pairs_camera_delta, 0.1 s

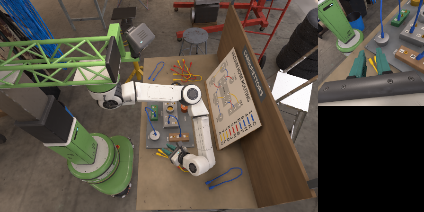R 42 235 1007, -61 -18 77, 69 -61 40, 26. Base. Camera 1125, -7 -55 -84

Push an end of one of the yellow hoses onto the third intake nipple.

position x=-3 y=-1 z=+3 rotation rx=+2.6 ry=+0.7 rz=-1.3 | base forward=+0 left=+0 turn_left=+0.0
